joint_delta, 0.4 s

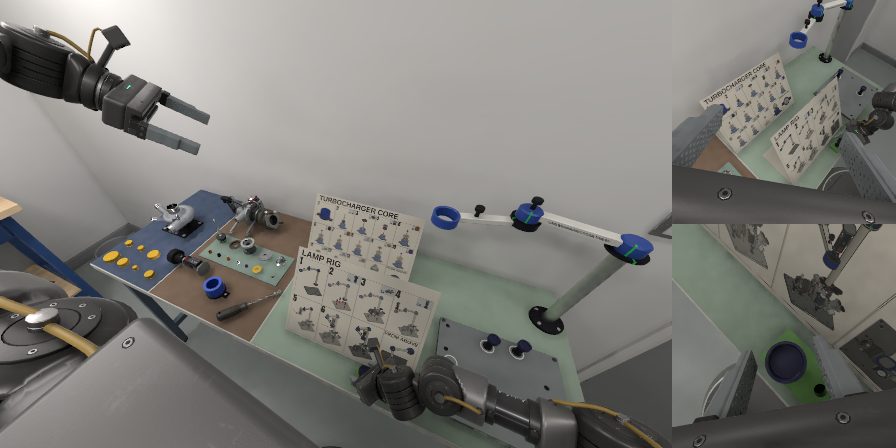R joints 49 9 -102 96 -32 -47 -98, 363 89 64, 23 45 -86, 89 -46 0, 54. L joints 64 101 -24 107 -69 43 -107, 401 496 645, 58 -60 -55, -75 -65 -9, 110. Torso joints 939. Base. Camera 123 41 823, 65 36 -67, 49 -87 0

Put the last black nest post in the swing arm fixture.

R500499500499499500500464 B500500500
